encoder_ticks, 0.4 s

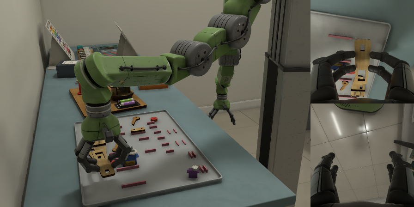R joints 92 -14 27 44 162 65 62, 71 -457 520, 0 0 -100, 99 13 0, 126, tips 18 -74 147, 18 74 147, -18 74 147, -18 -74 147. L joints 42 39 20 41 137 124 -59, 508 587 870, 1 0 -100, 90 44 1, 28, tips 18 22 130, 18 -22 130, -18 -22 129, -18 22 130. Torso joints 706. Base. Camera 313 1284 1314, 8 -93 -36, -100 -7 -3
3098,1884,2351,2544,3894,2793,2756,126,18,-74,147,18,74,147,-18,74,147,-18,-74,147,2530,2493,2275,2512,3608,3454,1372,28,18,22,130,18,-22,130,-18,-22,129,-18,22,130,706,0,0,2048

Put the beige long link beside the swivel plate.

3098,1884,2351,2544,3894,2793,2756,126,18,-74,147,18,74,147,-18,74,147,-18,-74,147,2529,2491,2320,2507,3565,3522,1330,13,18,17,127,18,-13,126,-18,-13,126,-18,13,126,706,0,0,2048
